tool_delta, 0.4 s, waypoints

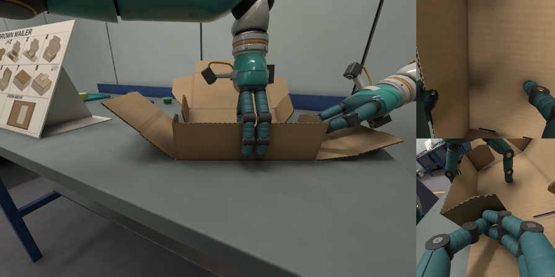R 205 110 311, -89 42 -15, 1 35 94, 0, tips 0 -4 142, 12 4 144, -12 4 144. L 74 125 302, 2 99 -16, 0 16 99, 96, tips 0 60 145, 12 -53 147, -12 -51 147. Base. Head 4 22. Camera 152, 0 38 93, 100 0 0

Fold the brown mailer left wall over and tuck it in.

R511502519500500500505t500492504i500506503m500506503 L503503514506501500494t500494501i500504500m500501501 B500500500 E500499
